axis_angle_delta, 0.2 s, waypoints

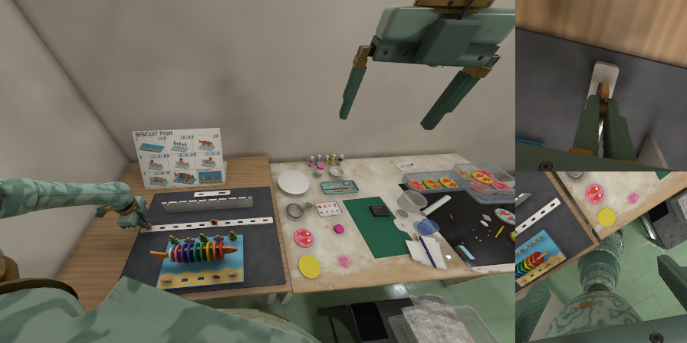R 398 -105 594, 0 0 -100, 0 -100 0, 110. L 311 562 62, 0 0 -100, 94 34 0, 6. Base. Camera 105 22 722, 67 18 -71, 26 -96 0

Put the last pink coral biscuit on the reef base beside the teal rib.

right position: 0.0 0.0 0.0
left position: -0.1 0.0 0.2; rotation: 1.00 -0.06 -0.06 0.1; gripper: 0.7
base: 0.0 0.0 0.0
